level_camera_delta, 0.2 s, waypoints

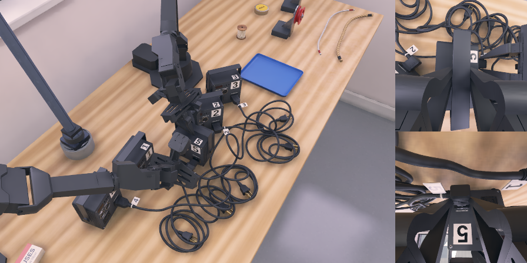R -28 881 581, 42 66 62, -84 3 54, 26. L -13 800 655, 32 89 -33, -54 -11 -83, 18. Camera 928, 0 78 63, 100 0 0

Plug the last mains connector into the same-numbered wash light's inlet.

R503497503500500500490 L500500500500500500489
